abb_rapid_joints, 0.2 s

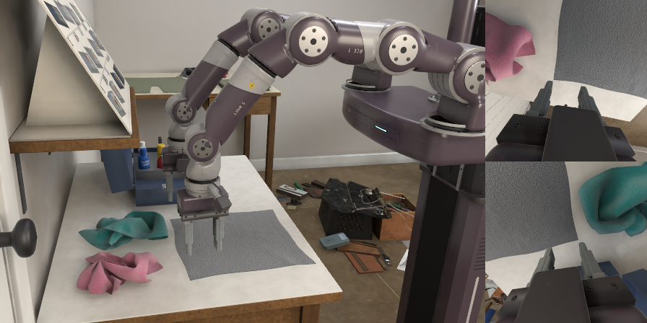R joints -7 79 -9 71 0 39 -81, 575 -122 75, 0 0 -100, 100 -3 0, 50. L joints -7 73 1 70 0 37 -78, 560 130 71, -1 0 -100, -100 -9 1, 52. Torso joints 792. Base. Camera 694 976 574, -23 -91 -35, -97 23 3
T_ROB_R: MoveAbsJ [-7.3,79.2,-9.4,70.8,0.3,39.1,-81.3], vmax, fine, tool0;
T_ROB_R: g_MoveTo 50.0;
T_ROB_L: MoveAbsJ [-6.8,72.9,0.8,69.6,-0.1,37.1,-77.9], vmax, fine, tool0;
T_ROB_L: g_MoveTo 51.9;
Set_torso [792.1];
Set_base [0.0,0.0,0.0];

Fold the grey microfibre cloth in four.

T_ROB_R: MoveAbsJ [-8.2,81.6,-9.9,67.3,-0.1,40.3,-83.5], vmax, fine, tool0;
T_ROB_L: MoveAbsJ [-7.3,74.8,0.3,67.3,-0.2,37.6,-79.0], vmax, fine, tool0;
Set_base [0.1,0.0,0.0];
